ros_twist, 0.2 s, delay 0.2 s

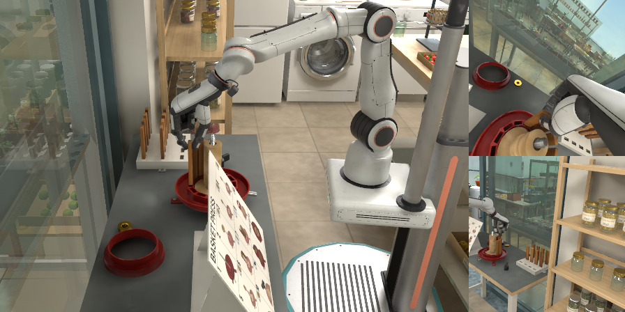R 621 237 202, 0 0 -100, 99 10 0, 0, tips 21 54 176, 23 81 178, 10 64 89, -14 60 80, -31 59 72. Base. Camera 388 1469 870, 7 -87 -49, -99 -10 2

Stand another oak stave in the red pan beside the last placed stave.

twist: {linear: {x: -0.002, y: -0.001, z: -0.027}, angular: {x: 0.00, y: 0.00, z: 0.00}}
gripper: {position: 0.000}
thumb: {thumb_x: 0.000, thumb_y: 0.000, thumb_z: 0.000}
index: {index_x: 0.000, index_y: 0.000, index_z: 0.000}
middle: {middle_x: 0.000, middle_y: 0.000, middle_z: 0.000}
ring: {ring_x: 0.000, ring_y: 0.000, ring_z: 0.000}
little: {little_x: 0.000, little_y: 0.000, little_z: 0.000}
cmd_vel: {linear: {x: 0.000, y: 0.000}, angular: {z: 0.00}}
